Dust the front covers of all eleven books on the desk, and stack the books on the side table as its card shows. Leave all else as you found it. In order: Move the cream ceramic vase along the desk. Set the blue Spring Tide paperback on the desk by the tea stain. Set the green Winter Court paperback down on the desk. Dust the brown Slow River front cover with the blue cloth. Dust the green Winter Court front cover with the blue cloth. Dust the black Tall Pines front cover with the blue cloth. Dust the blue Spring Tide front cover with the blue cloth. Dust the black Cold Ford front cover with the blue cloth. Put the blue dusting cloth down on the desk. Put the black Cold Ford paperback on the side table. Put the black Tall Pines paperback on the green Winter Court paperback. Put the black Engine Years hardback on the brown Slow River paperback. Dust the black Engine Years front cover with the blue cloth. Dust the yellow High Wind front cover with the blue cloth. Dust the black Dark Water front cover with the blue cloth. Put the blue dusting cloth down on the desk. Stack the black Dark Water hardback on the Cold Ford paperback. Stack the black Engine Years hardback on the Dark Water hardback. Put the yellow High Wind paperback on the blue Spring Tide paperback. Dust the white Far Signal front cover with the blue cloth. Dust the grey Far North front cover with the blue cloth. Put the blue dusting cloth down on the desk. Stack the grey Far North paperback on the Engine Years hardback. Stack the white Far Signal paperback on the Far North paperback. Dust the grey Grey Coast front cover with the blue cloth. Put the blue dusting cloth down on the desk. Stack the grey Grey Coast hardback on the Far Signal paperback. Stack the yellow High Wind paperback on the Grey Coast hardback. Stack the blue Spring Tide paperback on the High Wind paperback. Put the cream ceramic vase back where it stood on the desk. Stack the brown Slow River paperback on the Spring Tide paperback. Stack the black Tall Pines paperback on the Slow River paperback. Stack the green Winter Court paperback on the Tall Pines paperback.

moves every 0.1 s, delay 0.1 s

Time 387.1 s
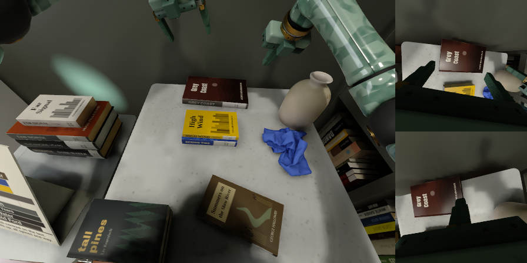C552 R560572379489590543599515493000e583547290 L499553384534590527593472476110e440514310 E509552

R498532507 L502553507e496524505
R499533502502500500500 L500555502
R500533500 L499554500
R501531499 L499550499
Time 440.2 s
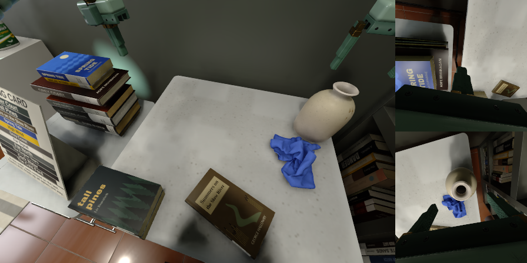C552 R599552335500600500595500470110e615523270 L449558369514599493589485457000e414519306 E509552

R499506500
R499513500
R500520500
R500524501
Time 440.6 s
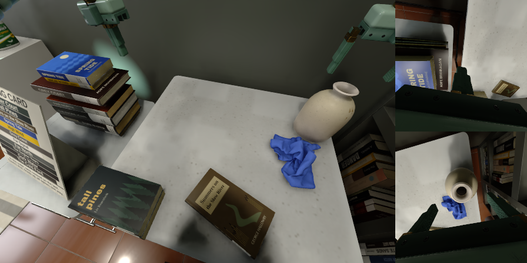C552 R599556335500600500595500470110e615525270 L449558369514599493589485457000e414519306 E509552

R500526500
R500524500
R500520499
R500515499
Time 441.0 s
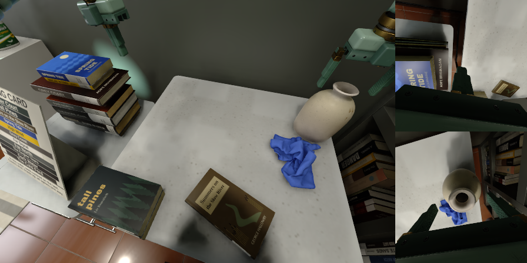C552 R599567336500600499595500470110e616532269 L449558369514599493589485457000e414519306 E509552

R500507499
R500502499
hold
R499499500501500500460
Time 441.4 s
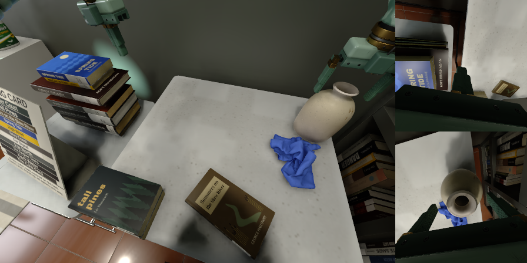C552 R599570336500600500595500470110e617534269 L449558369514599493589485457000e414519306 E509552

R500499500500500500460
R500499499500500500460
R500499499500500500460
R499499499500500500490
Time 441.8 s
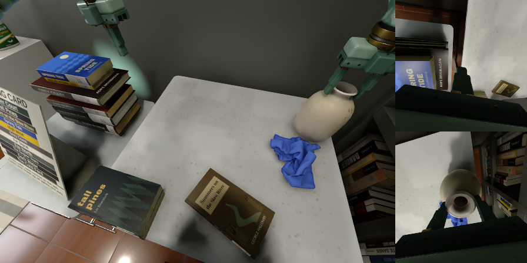C552 R599570336500600500595500470058e617534269 L449558369514599493589485457000e414519306 E509552

R499499500500500500490
R499499500500500500490
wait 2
R499492499
R499484499
R500475499
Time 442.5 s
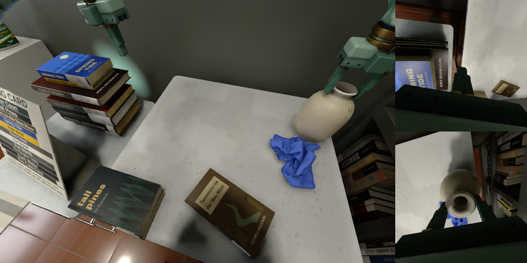C552 R599569336500600499595500470059e617534269 L449558369514599493589485457000e414519306 E509552

R500469498 L499499498
R500468499
R498469499
R491474499
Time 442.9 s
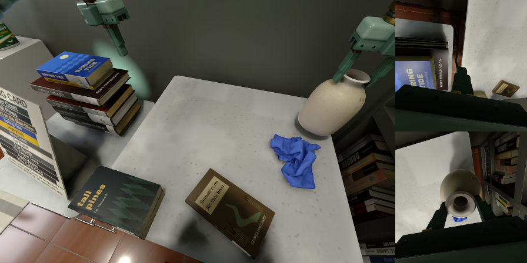C552 R599559336500600500595500470059e615527269 L449558369514599493589485457000e414519306 E509552

R483478499
R472487500
R463494500
R459497500
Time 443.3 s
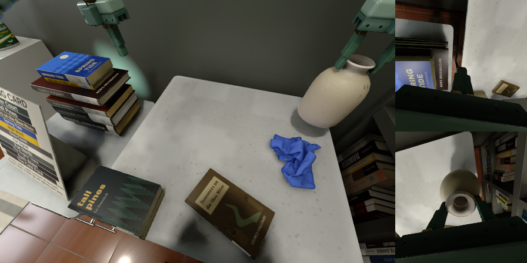C552 R592551336500600500595500470059e612521271 L449558369514599493589485457000e414519306 E509552

R459497500
R460497500e484497511
R460497500e482499513
R459497500
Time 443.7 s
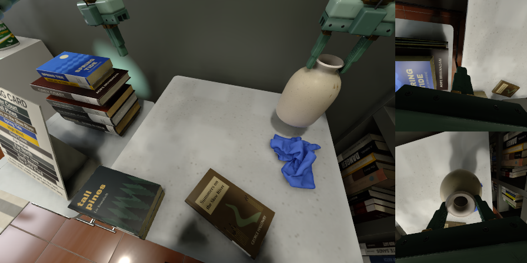C552 R575551337500600500595500470059e606519276 L449559369514599493589485457000e414519306 E509552

R459497500
R460496500
R460497499
R460497499
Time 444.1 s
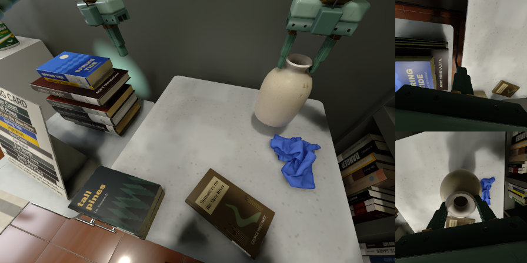C552 R558551338500600500595500470059e598517281 L449559369514599493589485457000e414519306 E509552

R460497500
R460497500
R462498500e472500510
R469504499e479505508
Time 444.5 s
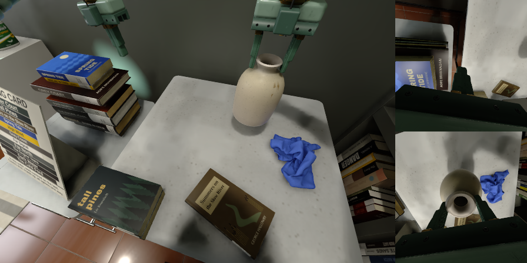C552 R541551338500600500595500470059e587515286 L449559369514599493589485457000e414519306 E509552

R479511499
R490516499
R497518499
R500519499
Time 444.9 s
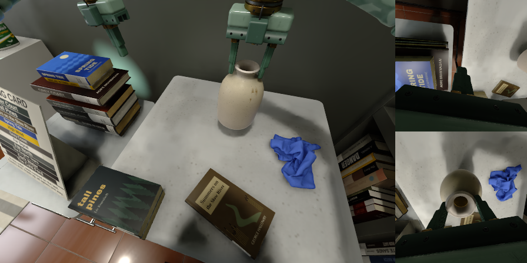C552 R532556339500600500595500470059e581519289 L449559369514599493589485457000e414519306 E509552

R501519499
R500516498
R500513498
R500506499
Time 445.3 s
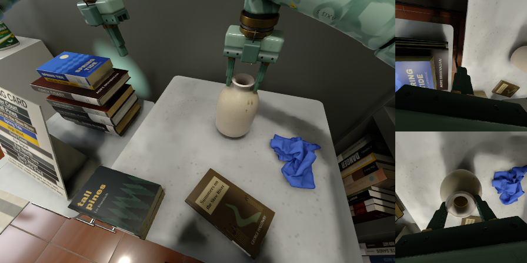C552 R532566339500600500595500470059e582525289 L449559369514599493589485457000e414519306 E509552

hold
hold
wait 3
R500496498
hold
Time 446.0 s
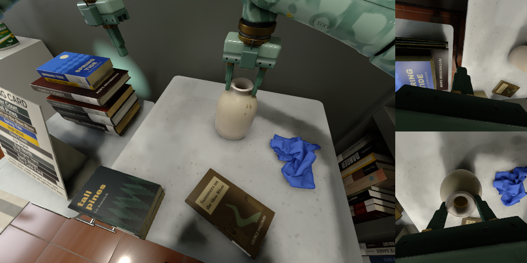C552 R532568339500600499595500470059e582526289 L449559369514599493589485457000e414519306 E509552

hold
hold
R500498498
R500500498
R500502499
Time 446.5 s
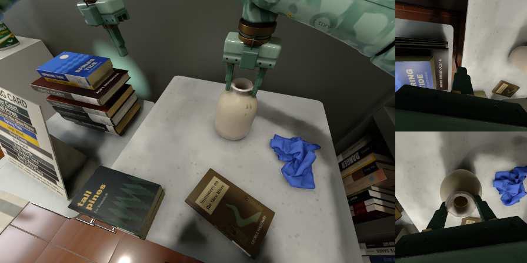C552 R532568338500600500595500470059e583526289 L449559369514599493589485457000e414519306 E509552

R500502499
R500502499
R500502498
R500497499
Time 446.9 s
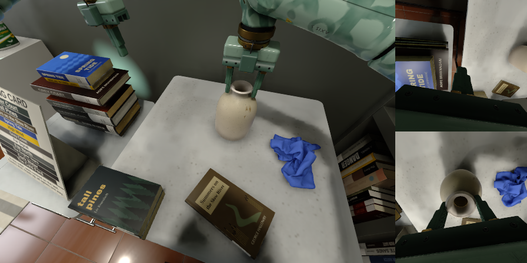C552 R532570339500600500595500470059e583527290 L449559369514599493589485457000e414519306 E509552

hold
hold
hold
hold
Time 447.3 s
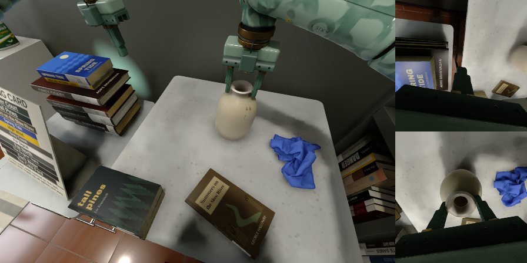C552 R532570339500600500595500470059e583527289 L449559369514599493589485457000e414519306 E509552

hold
R500499499500500500540
R500499498501500500540
R500499498501500500540
R500499499500500500519
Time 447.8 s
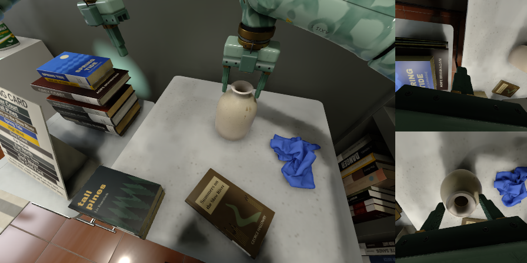C552 R532570339500600500595500470091e583527290 L449559369514599493589485457000e414519306 E509552

R500500500
hold
R500499499
R500495499
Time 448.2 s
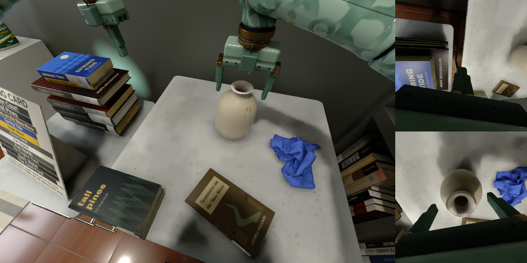C552 R532570339500600500595500470110e583527289 L449559369514599493589485457000e414519306 E509552

R500490499
R500482499
R500475499
R500471499
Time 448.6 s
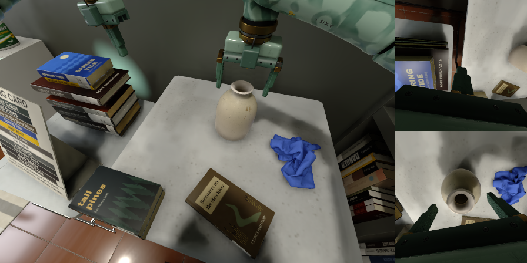C552 R532566338500600500595500470110e583524289 L449559369514599493589485457000e414519306 E509552

R500471499
R500476500
R500483499
R500490499
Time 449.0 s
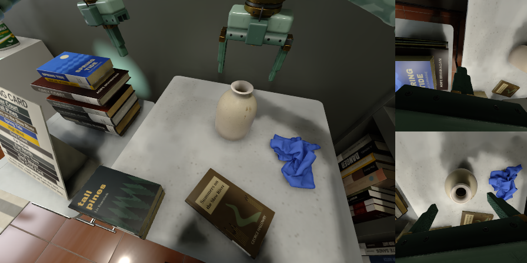C552 R532555339500600500595500470110e581517288 L449559369514599493589485457000e414519306 E509552

hold
hold
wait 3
R500500500
hold
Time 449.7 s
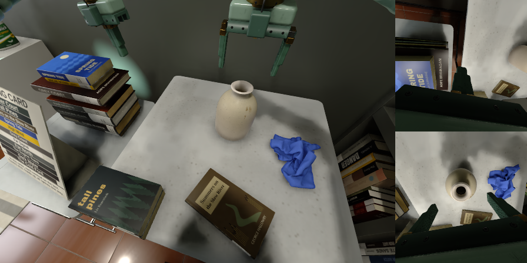C552 R532552338500600500595500470110e580515288 L449559369514599493589485457000e414519306 E509552

hold
hold
B500501499
B497505497
B494511494
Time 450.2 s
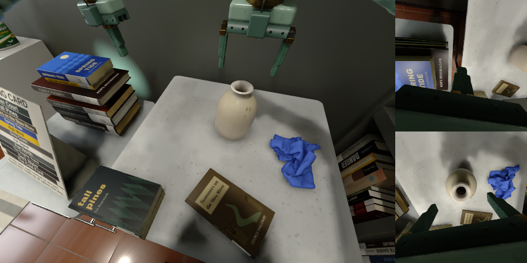C552 R532553339500600500595500470110e580515288 L449559369514599493589485457000e414519306 E509552

B491518490
B488525485
B484532481
B482537479
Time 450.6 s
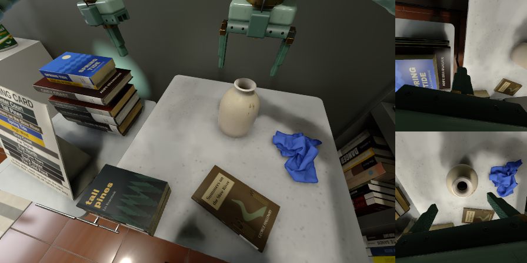C552 R532553339499600500595501470110e580515288 L449559369514599493589485457000e414519306 E509552

B480542476
B478546474
B476549472
B476550471
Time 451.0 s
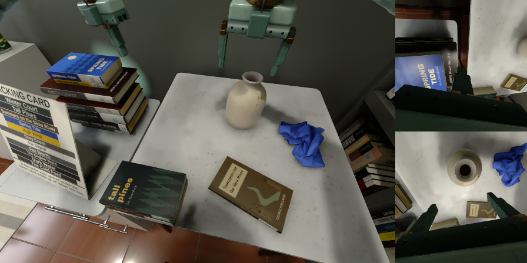C552 R532553339499600500595501470110e580515288 L449559369514599493589485457000e414519306 E509552

B476552470
B476551471
B476550471
B477548473
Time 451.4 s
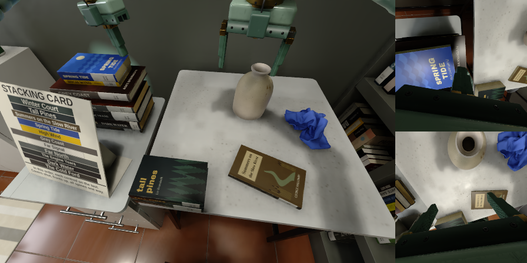C552 R532553339500600500595500470110e580515288 L449559369514599493589485457000e414519306 E509552

B478545474
B480541477
B482536480
B485530483
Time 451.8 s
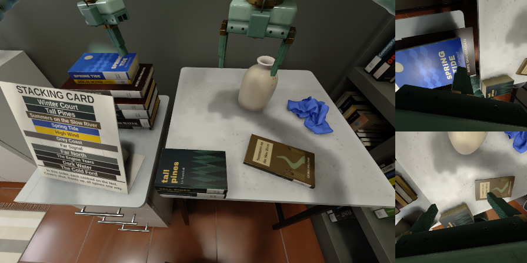C552 R532552339500600500595500470110e580515288 L449559369514599493589485457000e414519306 E509552

B488524486
B492517490
B495510494
hold
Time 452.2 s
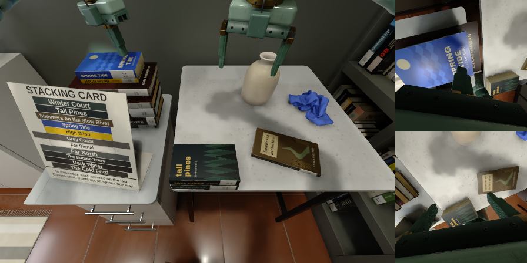C552 R532552339500600500595500470110e581515288 L449559369514599493589484457000e414519306 E509552

hold
hold
hold
R505496500500500500496 L508496499
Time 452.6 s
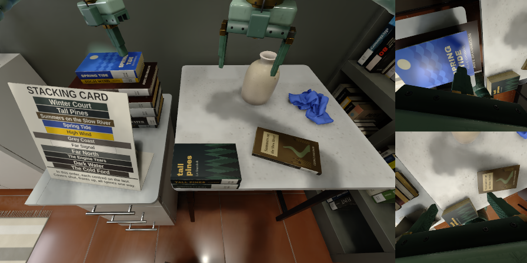C552 R532553339500600500595500470110e580515288 L449559369514599493589485457000e414519306 E509552

R513492501500500500484 L518491499
R524485503500501501500 L533485500500499501500
R531480505501501501488 L544481500
R536478506 L551478500501498501500
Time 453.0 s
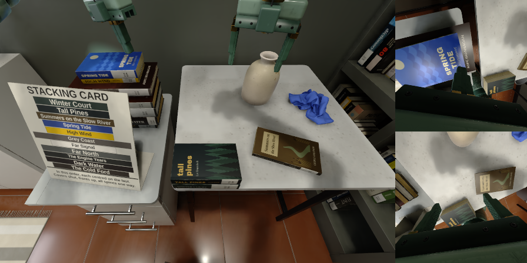C552 R537549339499600500595501469094e583514287 L456556369514599493589485457000e420517307 E509552

R538480505500500501487 L553479499501498501500
R538488500500501501500 L554486495501498501500
R538499495500501501489 L555497490501499501500e534502502
R535513489500501501500 L551511484501499501500
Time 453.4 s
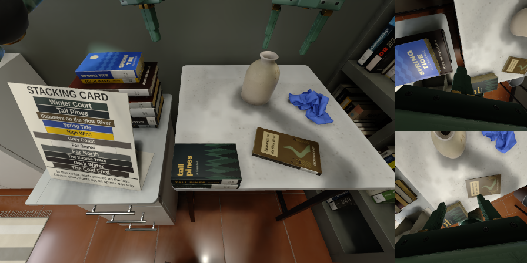C552 R552542341497600501595503469069e590511283 L478548368512599494591487460000e438512309 E509552

R531525484500501501491 L545523479
R528533480e538529484 L540530476500499500500
R526536478500500501491 L538533474500499501500
R525538477500500501500 L537534473500499501500
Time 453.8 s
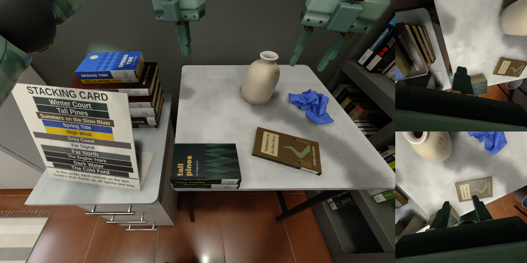C552 R566551335496600501594504468049e605518276 L498556360511599495591488461000e443516310 E509552

R525538477500501501491 L537534474
R524537478500501501500 L537535474500499500500
R525538478500500501490 L537535474
R525538478500500501500 L537534474501499500500
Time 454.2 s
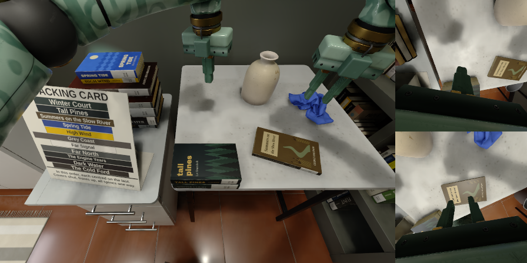C552 R577567326495600502594505467031e619530267 L513571349509599496592490462000e447522311 E509552

R525537478500501501491 L537534474501499500500
R525537478500501501500 L537534474501499501500
R525537478500501501495 L537534474
R525537478500501501500 L537533475500499500500
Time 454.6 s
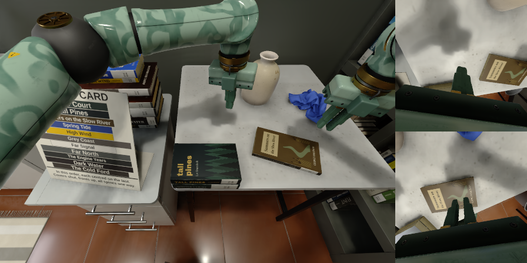C552 R587584317494600503594507466012e628540254 L529586338508600497593491463000e457529311 E509552

R523534479500500501495 L534531476500499500500
R517526484500500501500 L526524482
R511517489 L517515488501500500500
R505508495 L508507494
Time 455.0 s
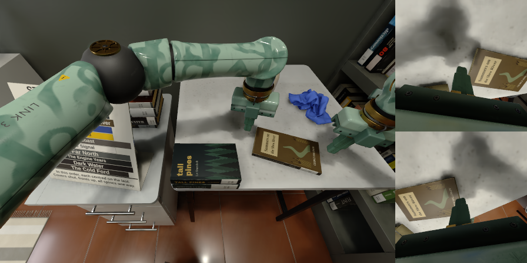C552 R597598308493600503593508465000e632546242 L543598328507600497593492464000e469536307 E509552

hold
hold
hold
hold
hold
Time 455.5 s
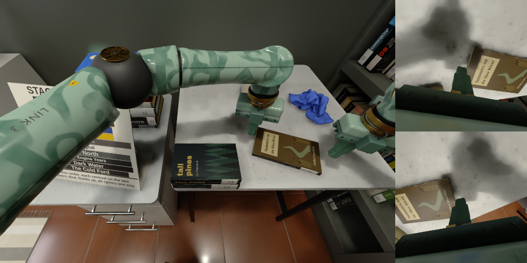C552 R598600307492600503593508465000e633546240 L545600326507600497593492464000e472538306 E509552

R498500500 L501501499
R496502500 L502502498
R496503500 L503502497
R496502500 L503502497
R496502500 L503502497
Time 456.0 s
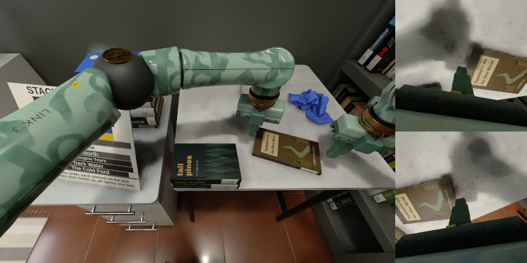C552 R597601307492600503593508465000e633547241 L546601326507600497593492464000e472538306 E509552

R496502500 L503503498
R496502500 L503503498
R496502500 L503502497
R495503500 L503502497
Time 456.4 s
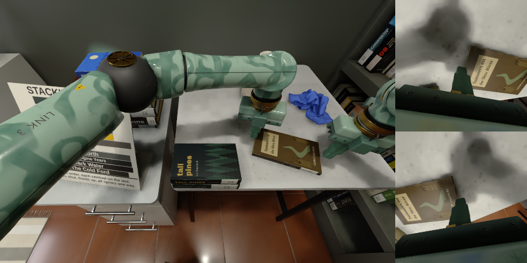C552 R596602308492600503593508465000e632547242 L547603325507600497593492465000e474539305 E509552

R495503500 L503502497500499500500
R496502501 L503502498
R496502501 L503502498
R497503500 L502503498
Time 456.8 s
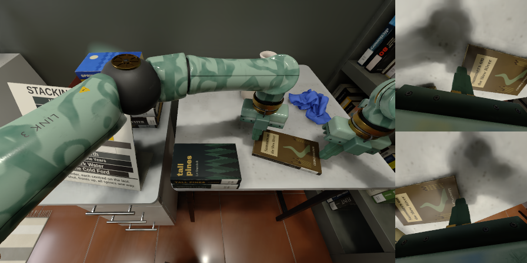C552 R594603308493600503593508465000e632548243 L548604324507600497593492465000e475540305 E509552

R499503499 L501504499
R500503500 L500504500
R500504500 L500504499
R500499499 L500499499
